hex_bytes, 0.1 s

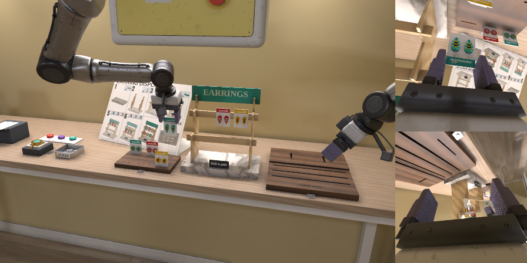R 399 353 875, -44 82 37, -64 0 -77, 94. L -99 331 1120, 8 94 33, -97 0 24, 49. Base. Camera 508, 0 32 95, 100 0 0

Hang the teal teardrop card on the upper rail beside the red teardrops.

8008008008008008000057C66F176A7FB8007F285F800800800
